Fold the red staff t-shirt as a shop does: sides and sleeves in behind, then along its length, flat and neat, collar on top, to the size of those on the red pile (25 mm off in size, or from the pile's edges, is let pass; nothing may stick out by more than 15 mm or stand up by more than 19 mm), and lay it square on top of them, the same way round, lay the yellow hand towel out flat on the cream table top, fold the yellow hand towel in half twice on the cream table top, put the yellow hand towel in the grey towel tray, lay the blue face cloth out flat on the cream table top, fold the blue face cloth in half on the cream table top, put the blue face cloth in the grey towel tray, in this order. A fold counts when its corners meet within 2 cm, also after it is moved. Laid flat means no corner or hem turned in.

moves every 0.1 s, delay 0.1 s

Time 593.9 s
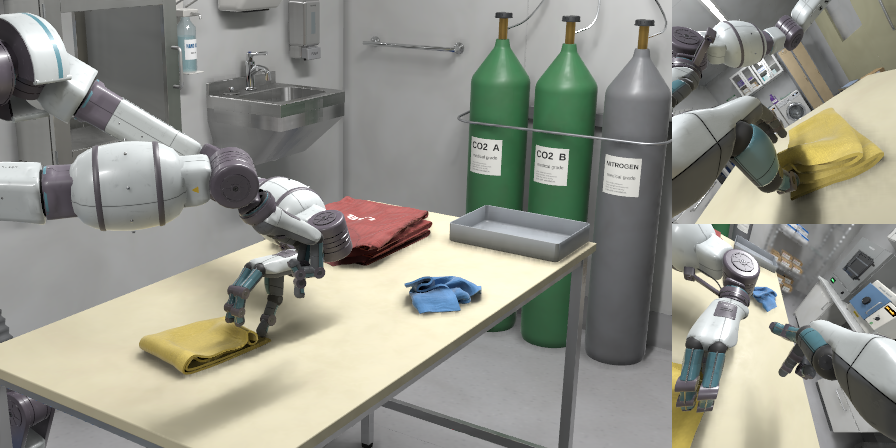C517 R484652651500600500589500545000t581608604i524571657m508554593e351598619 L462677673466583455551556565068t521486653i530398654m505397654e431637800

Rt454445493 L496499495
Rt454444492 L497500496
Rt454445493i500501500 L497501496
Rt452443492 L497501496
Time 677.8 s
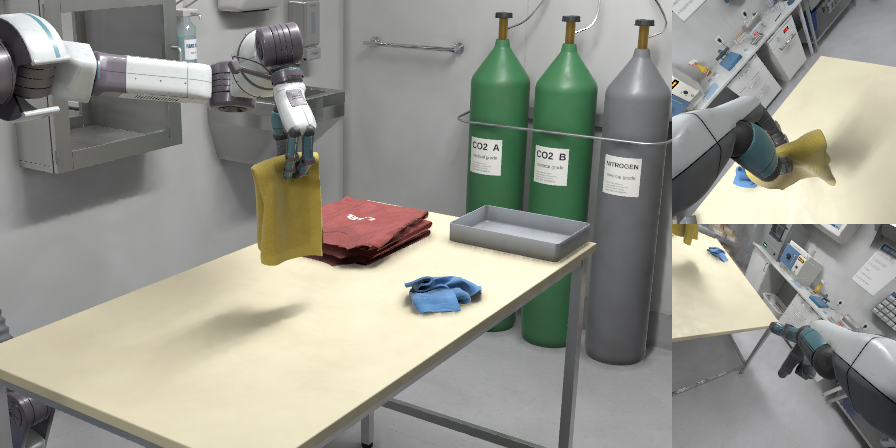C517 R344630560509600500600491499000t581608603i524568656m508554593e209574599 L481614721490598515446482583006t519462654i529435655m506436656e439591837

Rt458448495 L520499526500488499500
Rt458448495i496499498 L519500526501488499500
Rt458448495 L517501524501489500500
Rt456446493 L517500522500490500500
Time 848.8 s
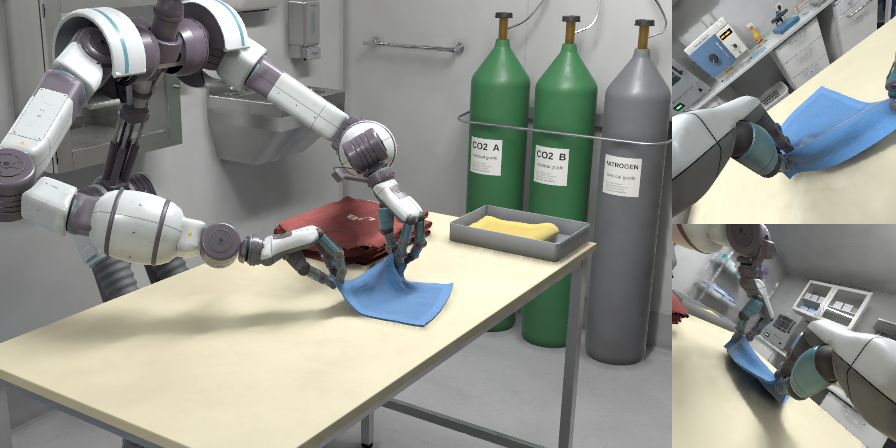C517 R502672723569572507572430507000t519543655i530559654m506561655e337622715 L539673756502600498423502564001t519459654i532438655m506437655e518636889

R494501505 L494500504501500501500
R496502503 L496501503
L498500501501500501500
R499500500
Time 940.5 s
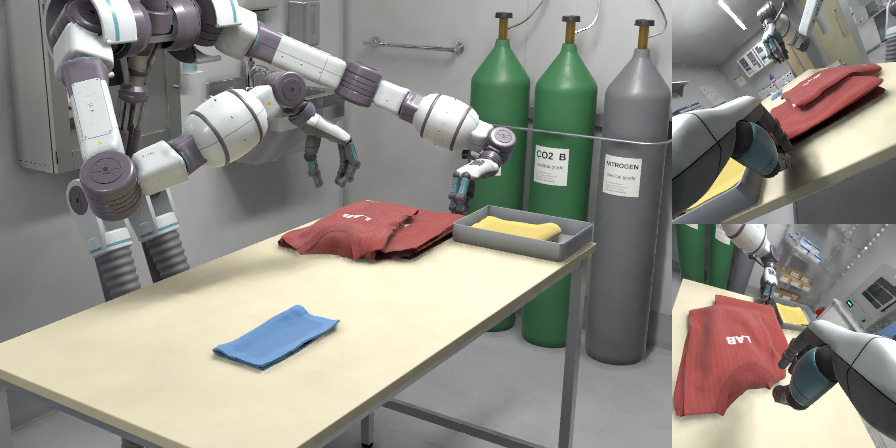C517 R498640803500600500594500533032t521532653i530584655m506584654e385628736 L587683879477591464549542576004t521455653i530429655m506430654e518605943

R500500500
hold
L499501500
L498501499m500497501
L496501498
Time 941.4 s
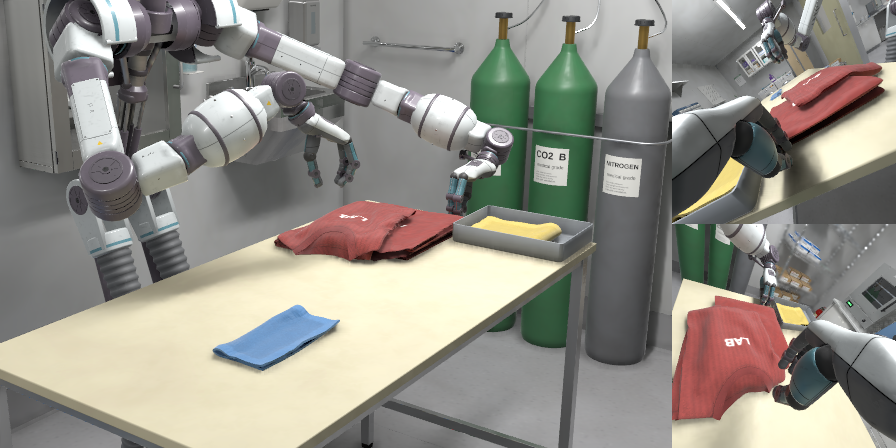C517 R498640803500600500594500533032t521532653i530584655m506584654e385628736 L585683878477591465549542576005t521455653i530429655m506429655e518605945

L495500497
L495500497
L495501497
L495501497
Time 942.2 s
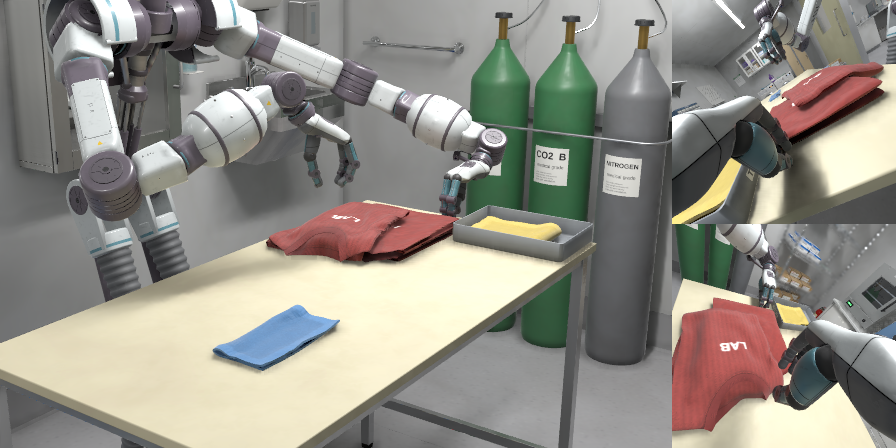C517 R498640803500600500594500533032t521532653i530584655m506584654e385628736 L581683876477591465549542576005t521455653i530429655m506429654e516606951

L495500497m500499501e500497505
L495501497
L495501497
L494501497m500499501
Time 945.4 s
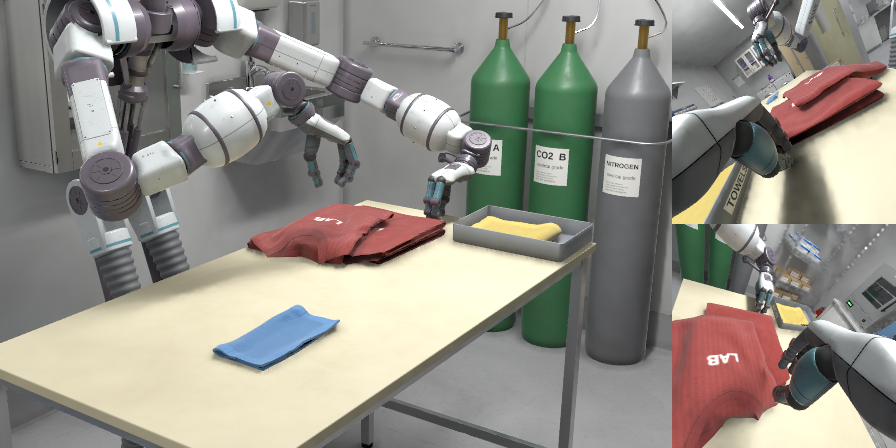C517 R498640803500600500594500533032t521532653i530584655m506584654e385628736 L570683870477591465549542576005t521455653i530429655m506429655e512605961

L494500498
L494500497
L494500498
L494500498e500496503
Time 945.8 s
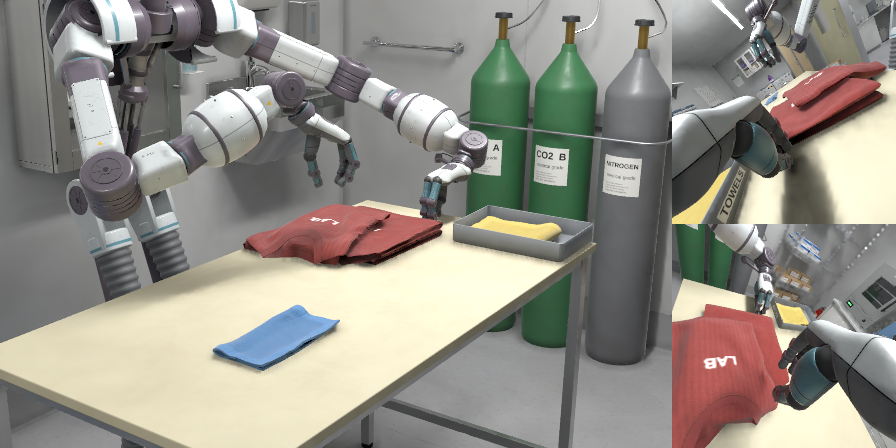C517 R498640803500600500594500533032t521532653i530584655m506584654e385628736 L567683869477591465549542576005t521455653i530429655m506429654e511605962

L495500498
L495500498m500499501
L494501498
L494501498
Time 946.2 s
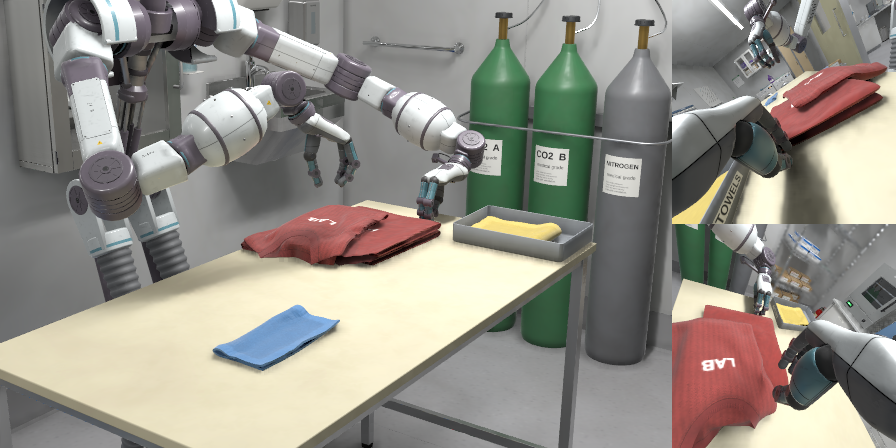C517 R498640804500600500594500533032t521532653i530584655m506584654e385627736 L565683868477591465549542576005t521455653i530429655m506429654e511603964

L494501498
L494501497
L494500497
L495500498
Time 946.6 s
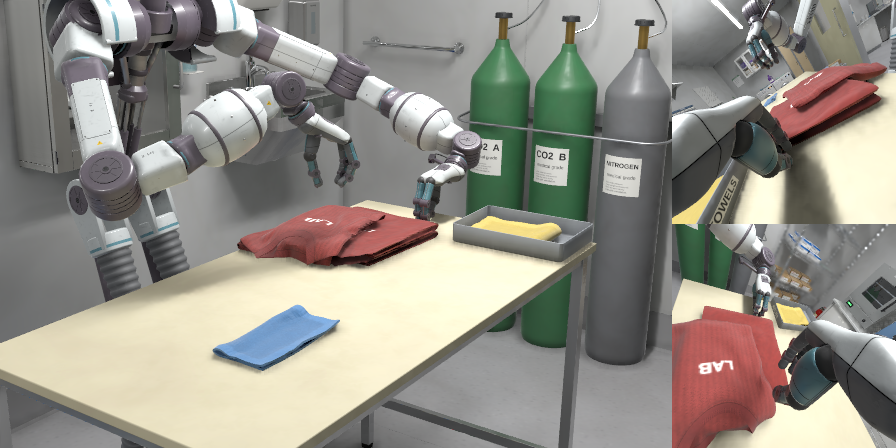C517 R498640804500600500594500533032t521532653i530584655m506584654e385627736 L562683867477591465549542576005t521455653i530429655m506429655e510603965

L495501499m500499500
L496501499
hold
hold
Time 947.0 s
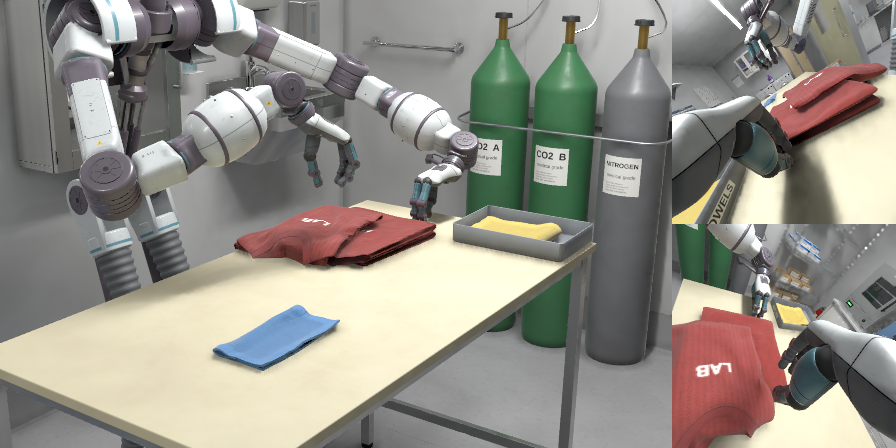C517 R498640804500600500594500533032t521532653i530584655m506584654e385627736 L560683867477591465549542576005t521455653i530429655m506430654e509603966

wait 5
Lm500498501
hold
hold
hold
R500500504500499500500t500497500i500503500m500503500 L501500501
R501501508500498501500t500493500i500507500m500507500 L503499504
R501502515499496502500 L505498506
R502502521499494502500 L506498508m500501500
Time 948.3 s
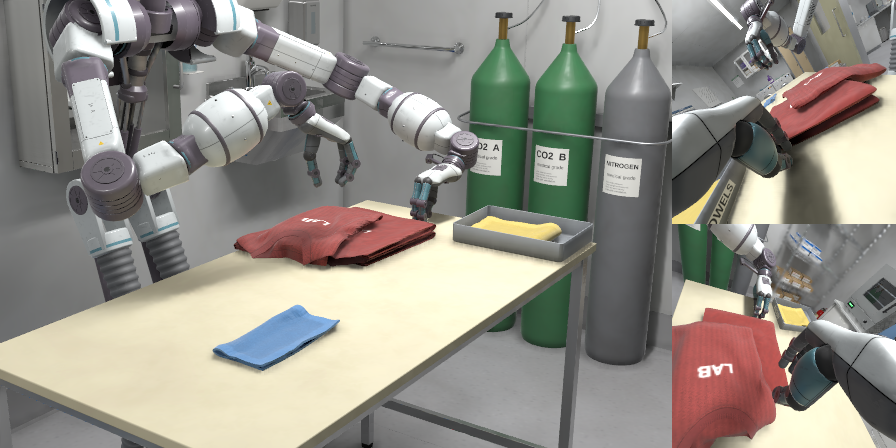C517 R498640805500600500594500535038t521529653i530587655m506588654e386628737 L561683867477591465549542576006t521455653i530429655m506428655e510603966

R503502527499493503500 L506498509
R503502529499493503500 L506498508m500501499
R502502519499495502500 L504498504
R500501506 L501499501
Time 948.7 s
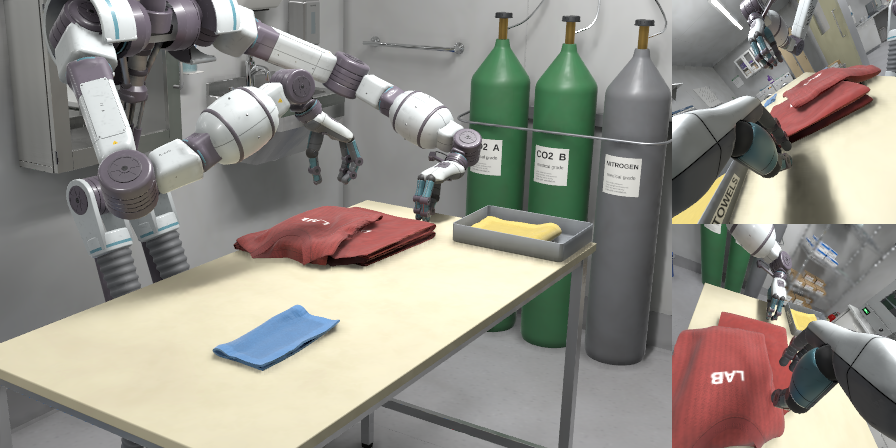C517 R499641816496600498590504544046t521525653i530591655m506591654e395628740 L563682871477591465549542576005t521455653i530429655m506429655e510603967

R499500500
hold
R500500502500499500500 Lt500502500i500498500m500498500
R501502517499496501500 L501497502499500500500t500506500i500494500m500494500
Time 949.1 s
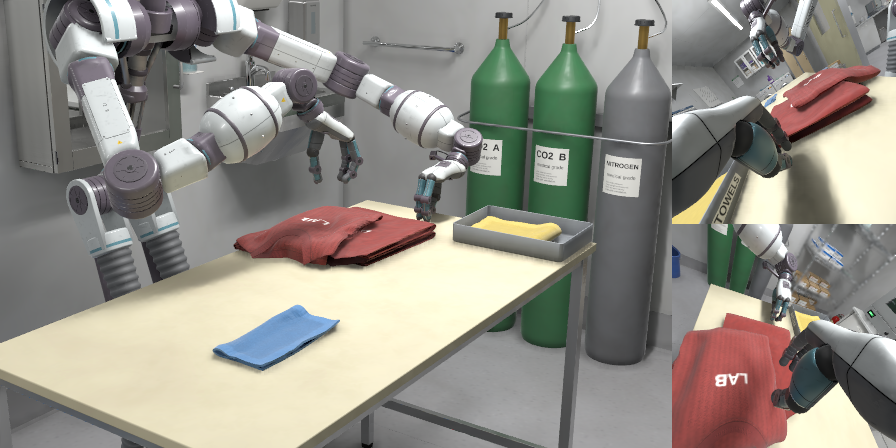C517 R499641817495600498589505545046t521525653i530591655m506591654e396628741 L563682871477591465549542576005t521455653i530429655m506429654e510602967

R502504532498492503500 L502493504t500509500i500491500m500491500
R503505539497490504500 L502490506498500501500t500511500i500490500m500490500
R503505540497490504500 L501488506497500502500t500511500i500489500m500490500
R502505539497491504500 L500488505497500503500t500511500i500489500m500489500e501495503
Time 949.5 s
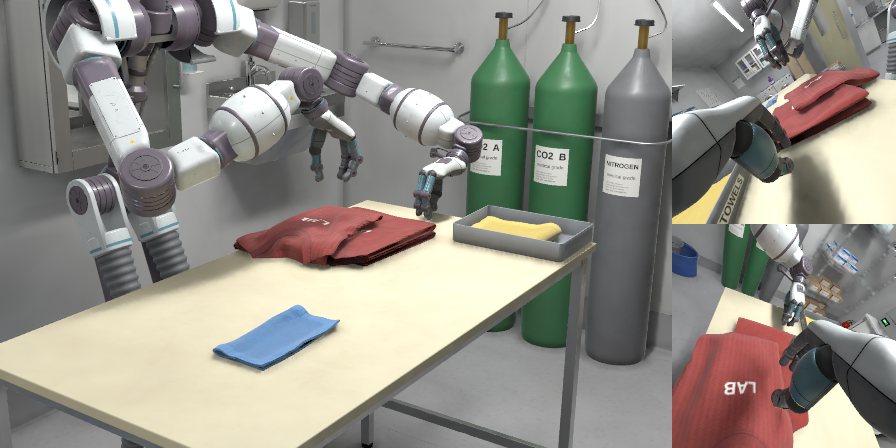C517 R500643831492599493583511555046t521525653i530591655m506591654e408628748 L564678873476590463549544575026t521465653i530419654m506418654e509601969

R501505537497491504500 L500487505497501503500t501510500i500490500m500490500
R500505534497492505500 L501486505496501502500
R500506531497493505500 L500488505496501502500t500504500
R500506529497494504500 L499490504497500502500
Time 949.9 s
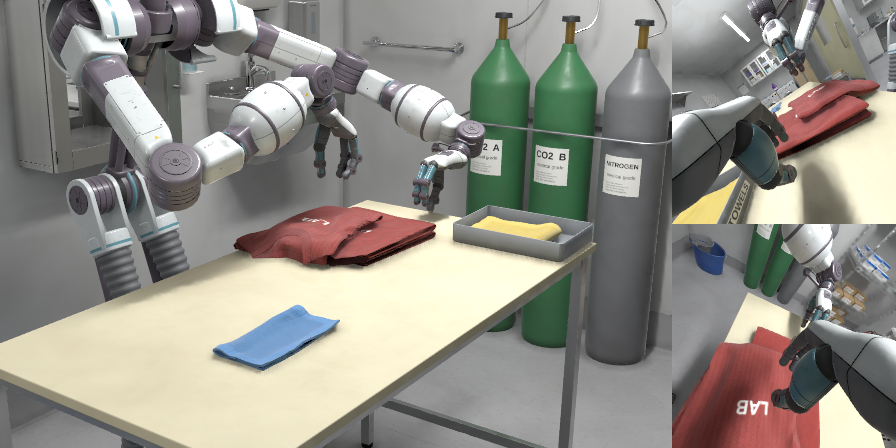C517 R500645844487598488575518564046t521525653i530591655m506591654e417627755 L564673874473587459548549573047t522476653i530408655m506408654e509600970

R499507528496495505500 L498493503497500502500
R498508528494495506500 L497495502497500502500
R497509529493495506500 L497497501498500502500
R497510530493495506500 L497498500498500502500
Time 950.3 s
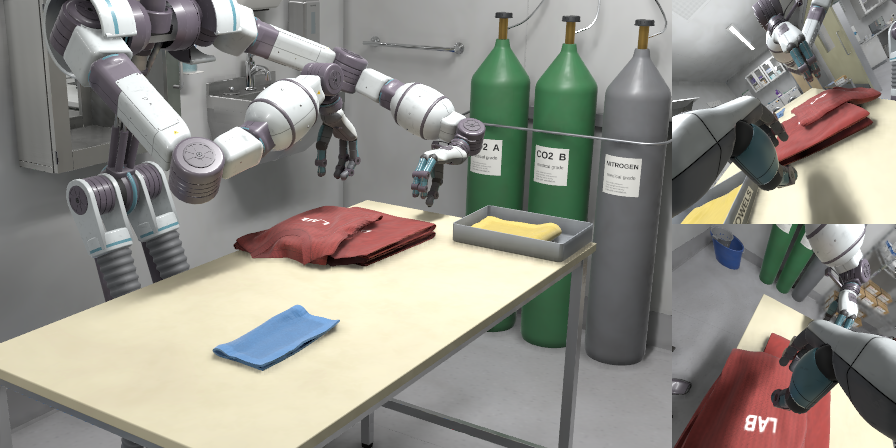C517 R499648856480596480568528568046t521525653i530591655m506591654e427626765 L563670876471584455547554570050t521477653i530407655m506407654e508599971

R498510529492495507500e527490526 L496498499498500502500
R497511528492495507500e529482523 L494498499498500501500
R497512527492495507500e529476520 L494498499498500501500
R497512525492496506500e528473520 L494498498497500502500e496506502
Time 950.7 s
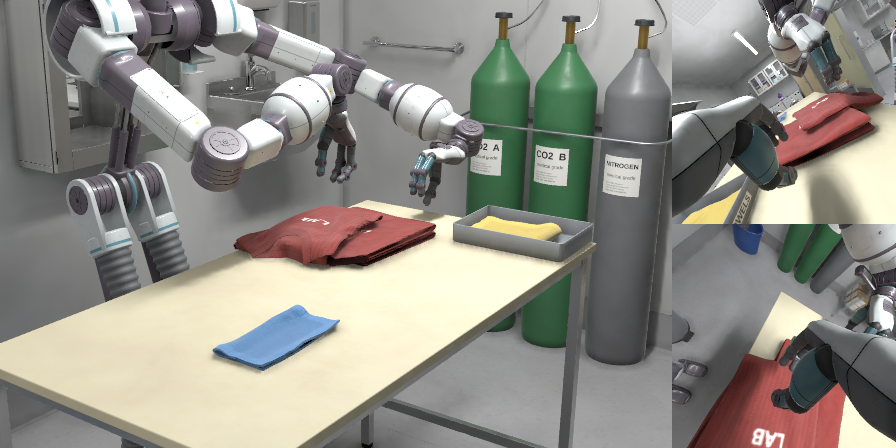C517 R497653868473590467559543569046t521525653i530591655m506591654e439621776 L561669875469582453545557569050t521477653i530407655m506407654e508600972

R498513523493497506500e526474519 L493498497e495509502
R498513519494497506500e522477518 L492499497498500501500e494508503
R498512515495497505500e515486518 L492498496498500501500e495507502
R499512510496498503500 L492498496498500502500e495507502
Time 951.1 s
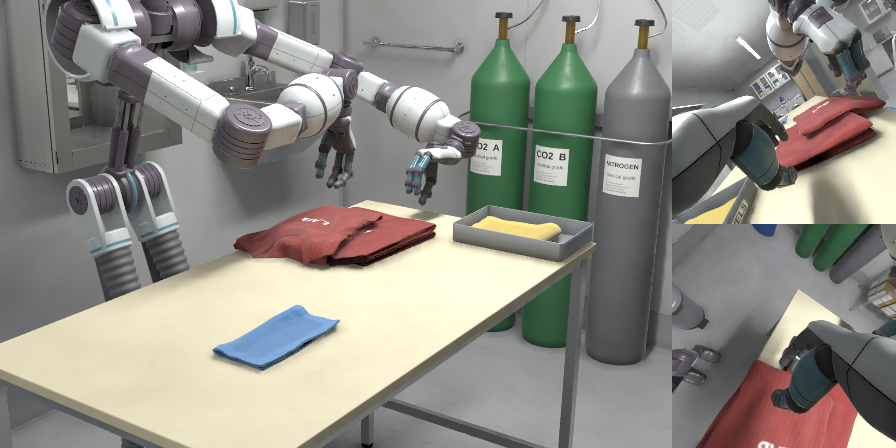C517 R496658878466582455550557566046t521525653i530591655m506591654e451610785 L558668874467580450544560567050t521477653i530407655m506407654e506602974

R499513506497499502500 L491499496498500502500e495507502
R499513503 L491499496498500501500e495507503
R500512501499500501500 L492498496498500501500e495507502
R499515500 L493499496498500501500e495507501
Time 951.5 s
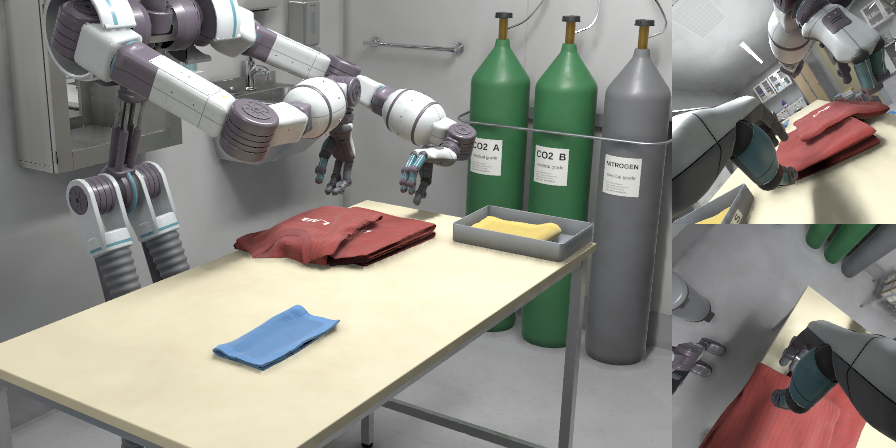C517 R495664881464579450546562564046t521525653i530591655m506591654e453610791 L554667872465578447543563565050t521477653i530407655m506407654e503606975

R500515500 L493499496498500501500e495507501
R500516499499500500500 L493499496498500501500e495507502
R500516499 L493500496e495508501
R500515500 L494500496499500501500e496508500
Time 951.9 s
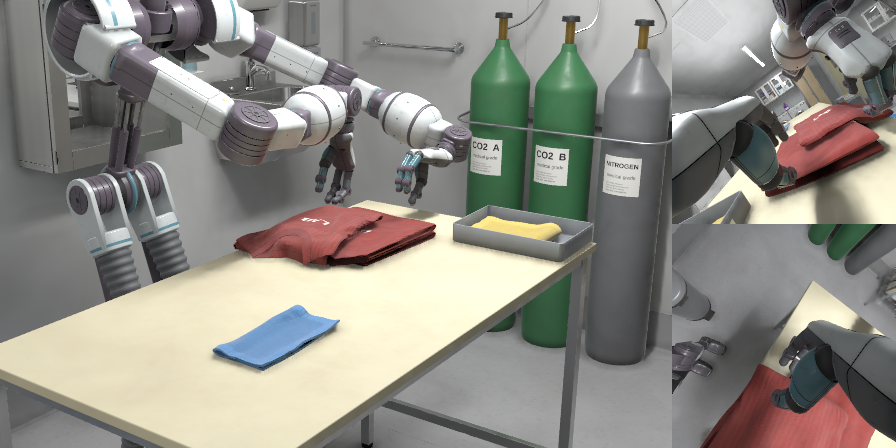C517 R495671880463577448545563563046t521525653i530591655m506591654e452612792 L551667870464576445542565563050t521477653i530407655m506407654e500609976

R500514500500500500500 L495499497499500501500e496507500
R499513500 L495500498499500501500
R500509499 L497499498
R500507500500500500500 L498500499
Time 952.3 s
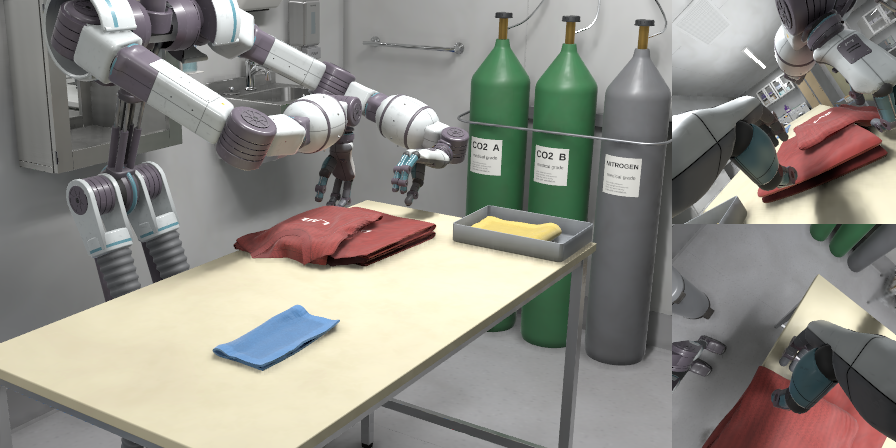C517 R495676880463577448545564563046t521525653i530591655m506591654e451614792 L549666869463575445541566562050t521477653i530407655m506407654e499611976

R500505500 L499500499
L500500500499500500500
L500500500
hold
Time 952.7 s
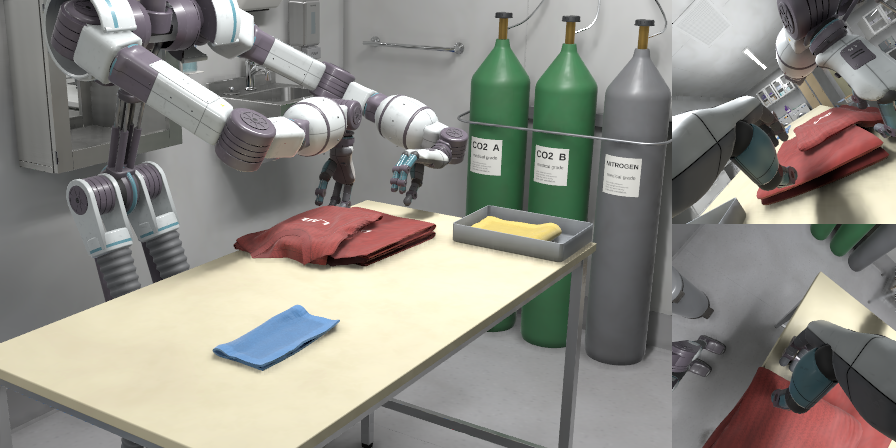C517 R495678880463577448545564563046t521525653i530591655m506591654e450615793 L548666869463574444541567562050t521477653i530407655m506407654e499611976

hold
R500501499
R500501498
R500502498
R500502497
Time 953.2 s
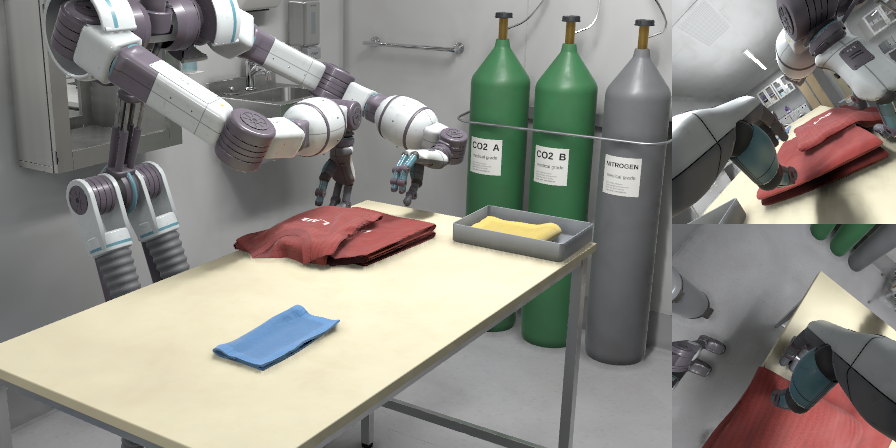C517 R495679880463577448545564563046t521525653i530591655m506591654e450615792 L548666869463574444541567562050t521477653i530407655m506407654e499611976

R500502497
R500501497
R500501498
R500502499
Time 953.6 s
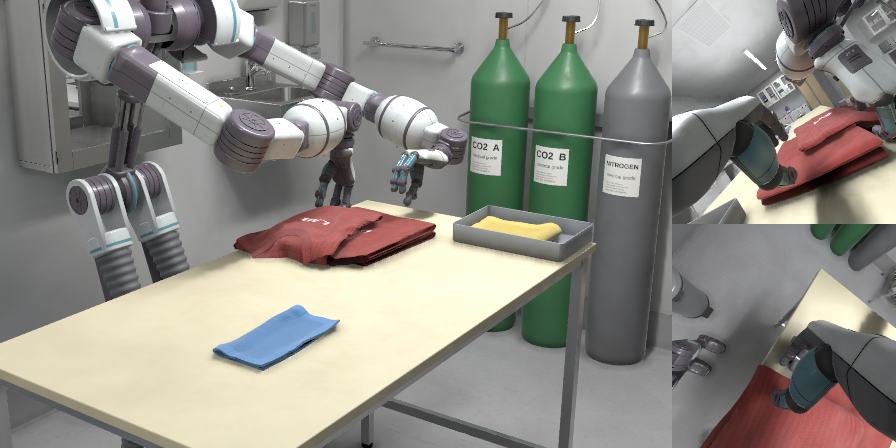C517 R495679879463577448545564563046t521525653i530591655m506591654e450615791 L548666869463574444541567562050t521477653i530407655m506407654e499611976

R500502500
R499502500
hold
R500501500
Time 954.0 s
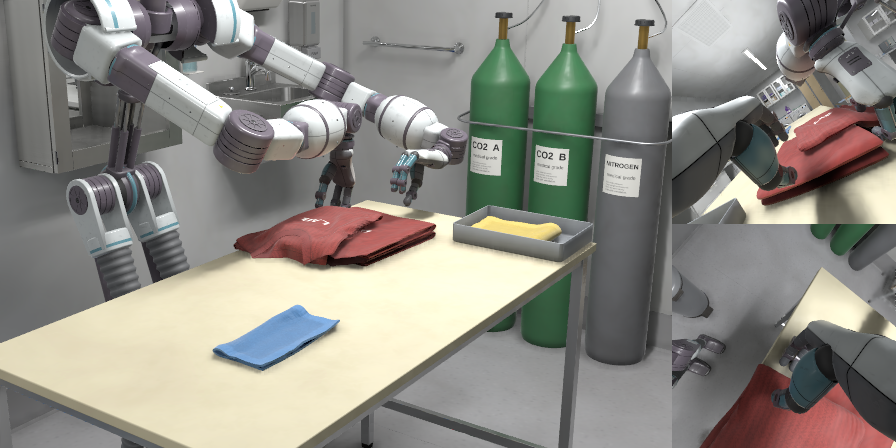C517 R495680879463577448545564563046t521525653i530591655m506591654e449616791 L548666869463574444541567562050t521477653i530407655m506407654e499611976

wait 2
Rt500499500i500501500m500501500
R499499499t500495500i500505500m500505500
R499498498t500492500i500508500m500508500
R499498497t500491500i500508500m500508500
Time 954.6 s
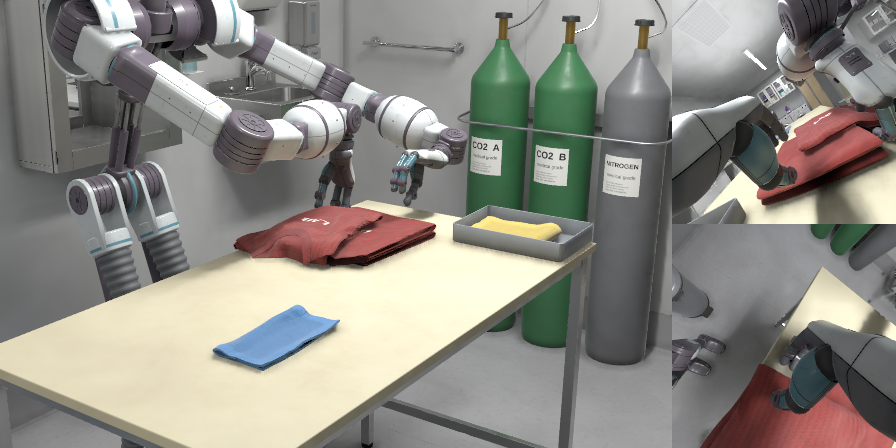C517 R495680878463577448545564563052t521522653i530594655m506594654e449616791 L548666869463574444541567562050t521477653i530407655m506407654e499611976

R498498497
R498498498
R498498498
R499498497
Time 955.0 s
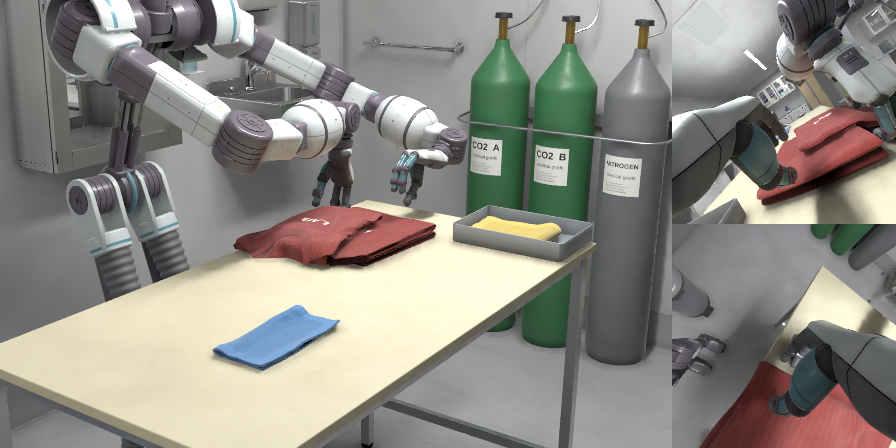C517 R494679877463577448545563563065t521515653i530601655m506601654e449615789 L548666869463574444541567562050t521477653i530407655m506407654e499611976

R499498497
hold
hold
R499500499
R498500498
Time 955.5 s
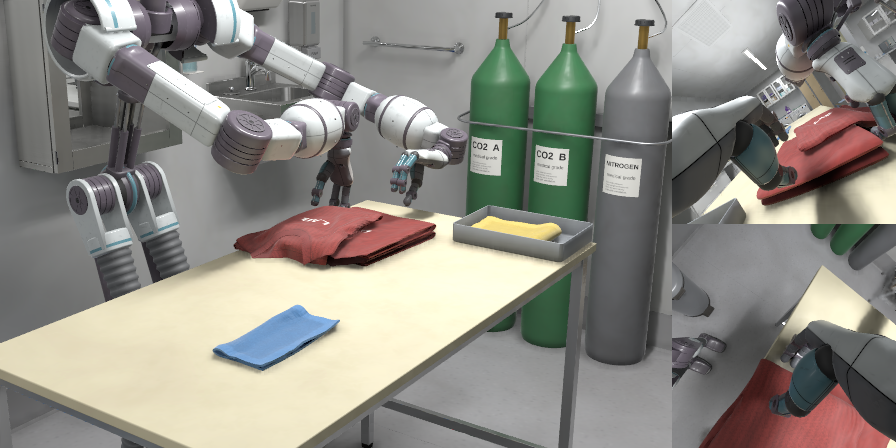C517 R494679876463577448545564563065t521515653i530601655m506601654e449615789 L548666869463574444541567562050t521477653i530407655m506407654e499611976

R498500496
R497500496
R497500496
R497500496
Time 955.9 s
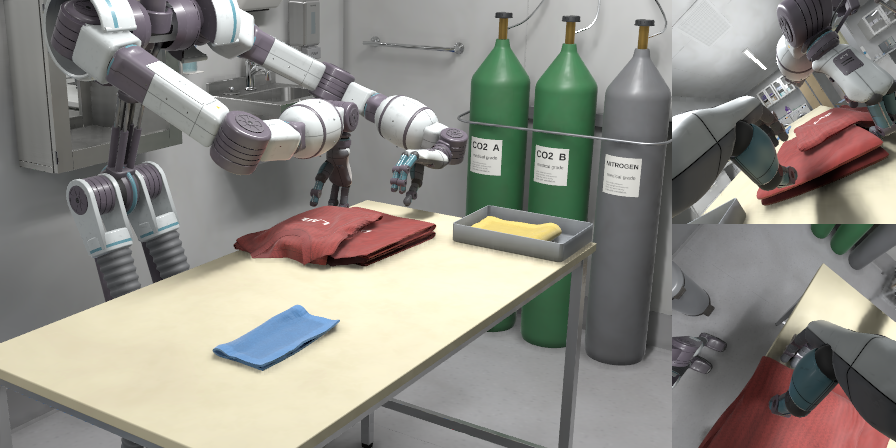C517 R493679875463577448545563563065t521515653i530601655m506601654e448615787 L548666869463574444541567562050t521477653i530407655m506407654e499611976

R497500495
R497500495
R497500495
R496500496
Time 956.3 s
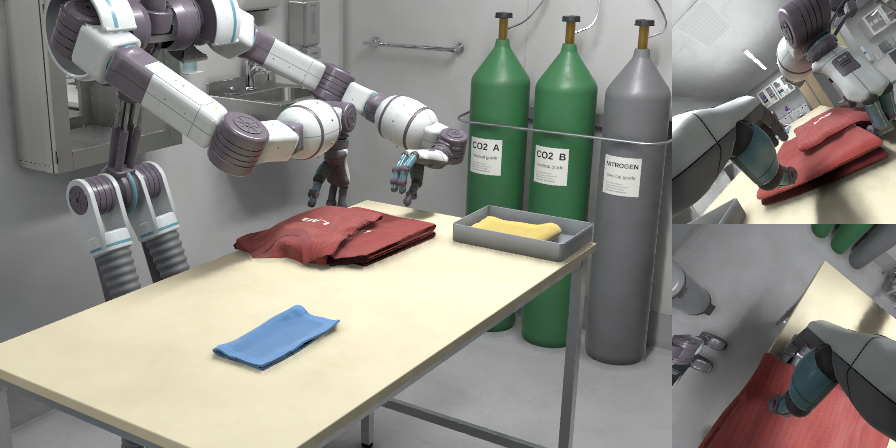C517 R491679873463577448545563563065t521515653i530601655m506601654e447616785 L548666869463574444541567562050t521477653i530407655m506407654e499611976

R496500496
R497500495
R497500495
R497500495
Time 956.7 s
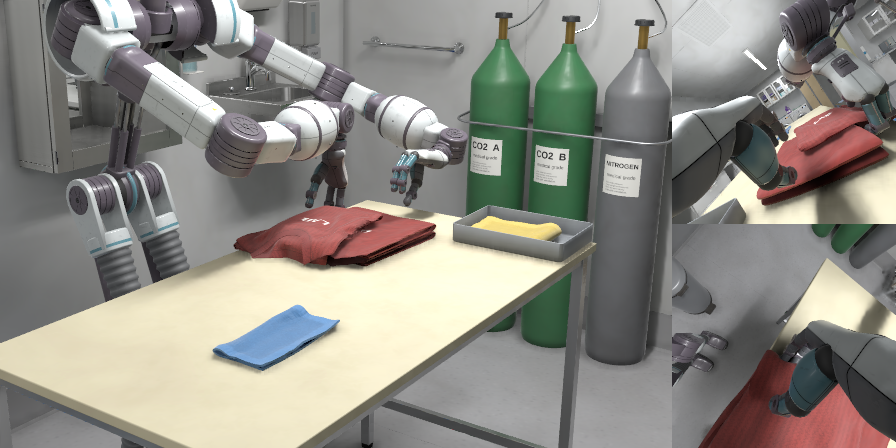C517 R490679871463577448545563563065t521515653i530601655m506601654e446616783 L548666869463574444541567562050t521477653i530407655m506407654e499611976

R496500495
R497500495
R497500496
R497500497
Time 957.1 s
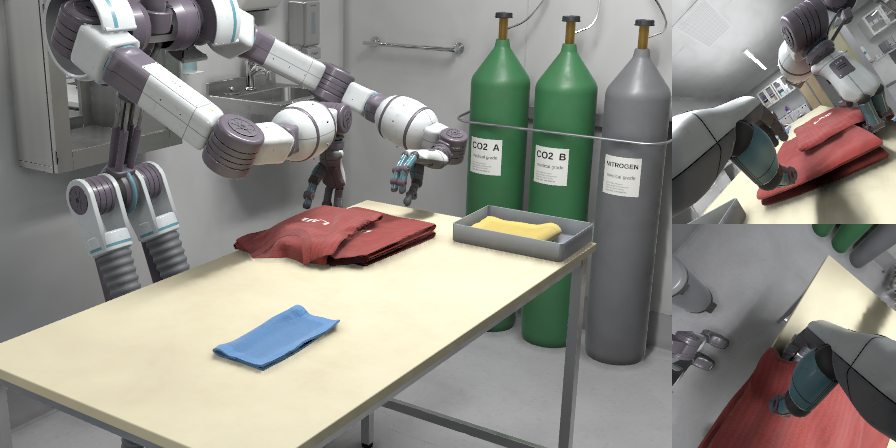C517 R488679869463577448545563563065t521515653i530601655m506601654e445616780 L548666869463574444541567562050t521477653i530407655m506407654e499611976

R498500497
R499500498
R499500499
hold
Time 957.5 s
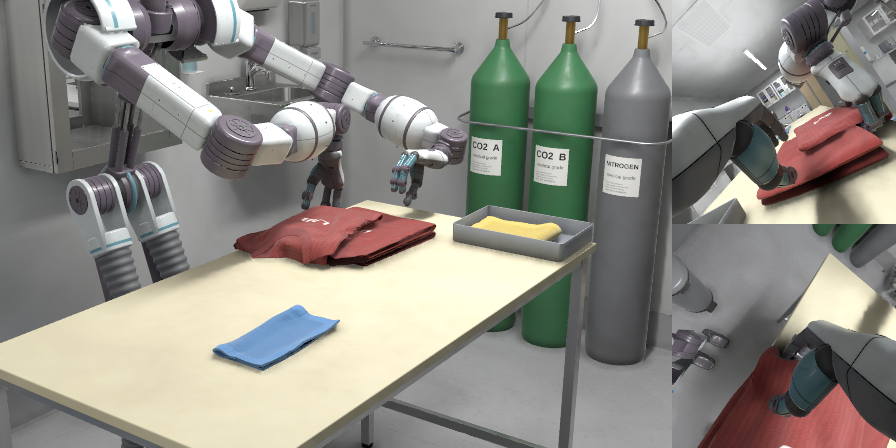C517 R487679868463577448545563563066t521515653i530601655m506601654e444616779 L548666869463574444541567562050t521477653i530407655m506407654e499611976

hold
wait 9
R500499500499500501500
R501498500
R501496501498500501500
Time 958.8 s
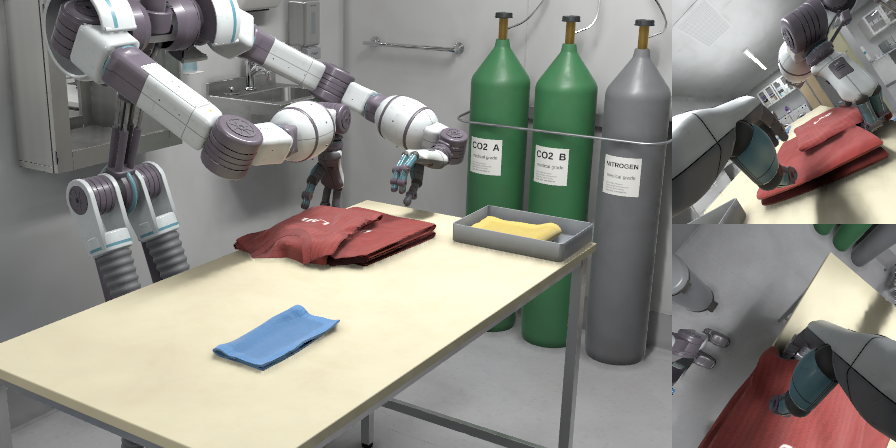C517 R487678868462577448545564562066t521515653i530601655m506601654e444616779 L548666869463574444541567562050t521477653i530407655m506407654e499611976

R501494501497500502500
R501494501497500502500
R502494501497500502500
R502494501497500503500
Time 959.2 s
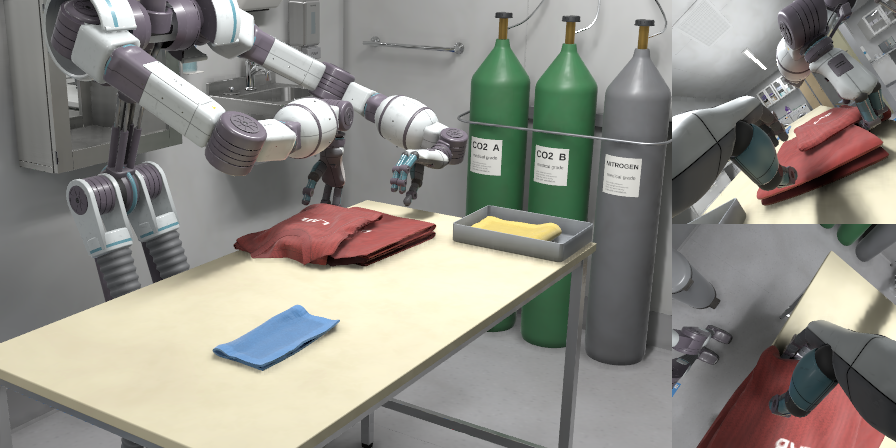C517 R488676868461574445543568560066t521515653i530601655m506601654e446615781 L548666869463574444541567562050t521477653i530407655m506407654e499611976

R502494502496500503500e509491509
R502494503496500503500
R503493503495500504500
R503493503495500504500
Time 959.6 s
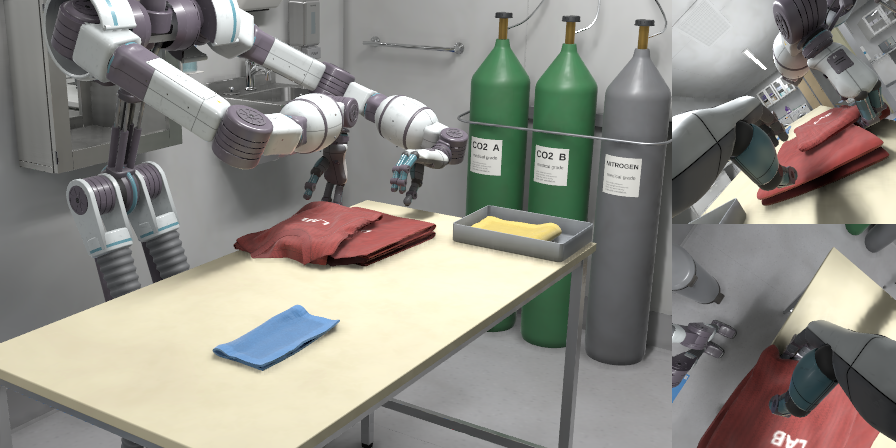C517 R488673868457568441540573556066t521515653i530601655m506601654e449612785 L548666869463574444541567562050t521477653i530407655m506407654e499611976

R503493503495500504500
R503494503494500503500
R503494504495500503500
R503494503496500503500
